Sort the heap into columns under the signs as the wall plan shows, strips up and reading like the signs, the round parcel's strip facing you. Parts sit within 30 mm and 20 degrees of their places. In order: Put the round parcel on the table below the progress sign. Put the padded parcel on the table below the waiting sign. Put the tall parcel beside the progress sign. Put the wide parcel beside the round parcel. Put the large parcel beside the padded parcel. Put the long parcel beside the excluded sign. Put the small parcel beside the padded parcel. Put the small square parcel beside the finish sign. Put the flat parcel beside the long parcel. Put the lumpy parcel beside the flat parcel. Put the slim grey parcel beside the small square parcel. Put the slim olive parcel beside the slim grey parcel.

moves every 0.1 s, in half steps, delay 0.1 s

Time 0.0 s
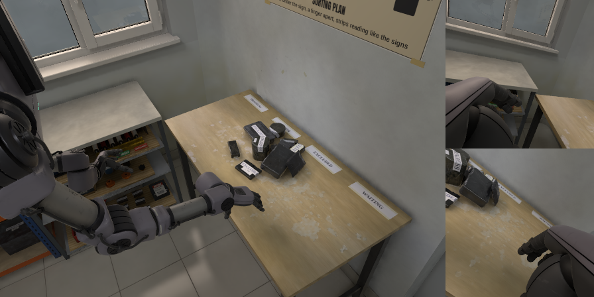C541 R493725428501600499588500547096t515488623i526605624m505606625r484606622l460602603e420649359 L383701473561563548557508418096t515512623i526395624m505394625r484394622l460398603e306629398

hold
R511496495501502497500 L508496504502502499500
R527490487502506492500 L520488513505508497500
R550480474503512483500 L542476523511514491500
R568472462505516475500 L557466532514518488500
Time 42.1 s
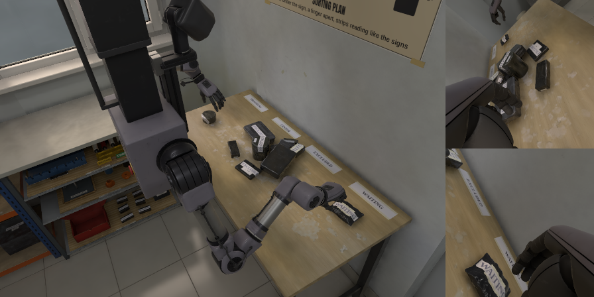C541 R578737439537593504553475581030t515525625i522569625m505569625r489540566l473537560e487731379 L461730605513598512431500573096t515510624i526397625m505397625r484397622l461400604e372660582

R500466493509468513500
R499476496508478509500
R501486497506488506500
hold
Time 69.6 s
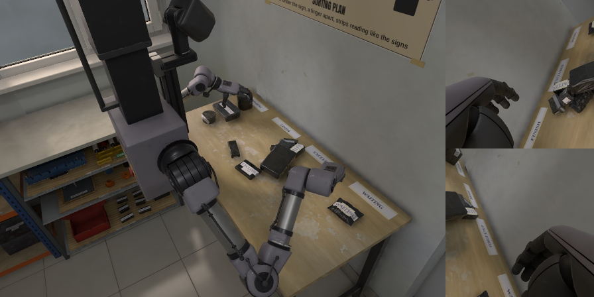C541 R572713440525595518534474590030t515525625i522569625m505569625r489540566l473537560e507714356 L495713574528595513405526516096t515521618i527386619m505385621r483385617l460395601e389713555

B490447541
B489441546
B489436550
L502500499 B489433552
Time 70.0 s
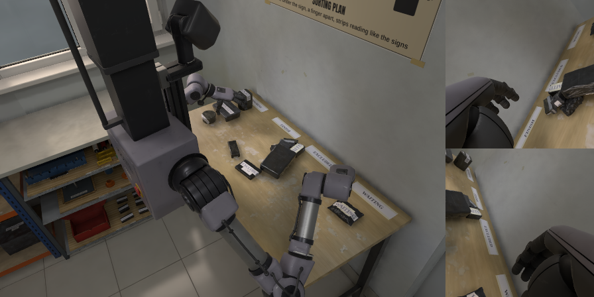C541 R580713436523595520523474594030t515525625i522569625m505569625r489540566l473537560e527714345 L486713560526595516404526504096t515521618i527386619m505385621r483385617l460395601e384713526

B488434552
B488433553
B489439548
B490443545
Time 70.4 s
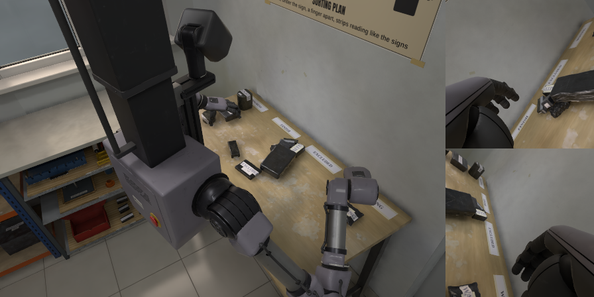C541 R590713433519595524508475596030t515525625i522569625m505569625r489540566l473537560e551714335 L479713541524595520404526489096t515521618i527386619m505385621r483385617l460395601e382713492

B492451539
R499500503 B493460532
B494471523
B496483514
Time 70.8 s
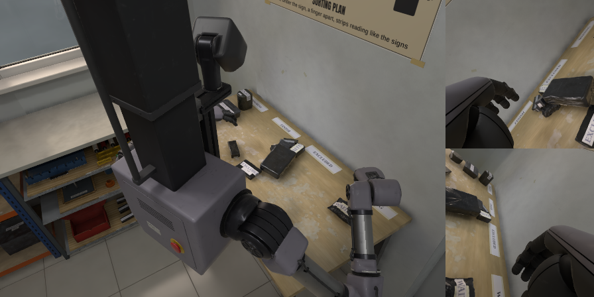C541 R598713432517595526498474597030t515525625i522569625m505569625r489540566l473537560e568714331 L475713527521595522406526479096t515521618i527386619m505385621r483385617l460395601e384713471

hold
hold
hold
hold
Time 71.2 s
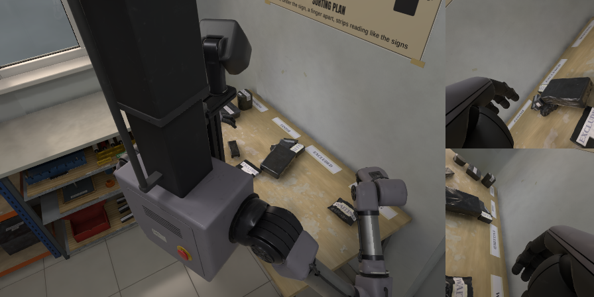C541 R598713433516595526496474597030t515525625i522569625m505569625r489540566l473537560e569714331 L474713526521595523406526477096t515521618i527386619m505385621r483385617l460395601e384713469

hold
hold
hold
L510504501501504502500t500501500i500498500m500498499r500499499
